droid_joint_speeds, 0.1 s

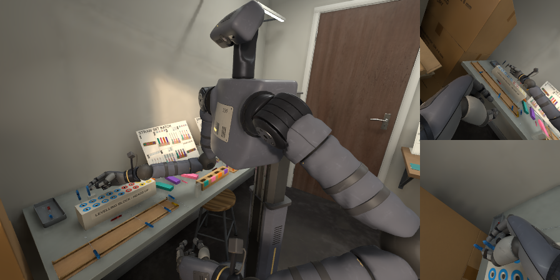R joints -4 11 -2 98 -30 -18 129, 598 -269 148, 86 48 -17, 48 -88 -7, 7, tips 15 31 125, 15 62 126, 6 44 74, -10 41 66, -21 40 59. L joints -39 45 -1 116 127 -41 -21, 281 162 151, -17 -96 -24, -99 16 5, 6, tips 15 -32 125, 15 -62 125, 7 -44 74, -10 -40 66, -21 -39 59. Torso joints 802. Base. Camera 383 577 603, -34 -88 -32, -94 35 1

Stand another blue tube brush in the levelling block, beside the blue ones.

[0.12, 0.21, -0.16, 0.31, 0.30, -0.45, -0.12, 0.93, 0.000, 0.000, 0.000, 0.000, 0.000, 0.000, 0.000, 0.000, 0.000, 0.000, 0.000, 0.000, 0.000, 0.000, 0.000, 0.00, 0.00, 0.00, 0.00, 0.00, 0.00, 0.00, 0.93, 0.000, 0.000, 0.000, 0.000, 0.000, 0.000, 0.000, 0.000, 0.000, 0.000, 0.000, 0.000, 0.000, 0.000, 0.000, 0.000, 0.000, 0.000, 0.00]
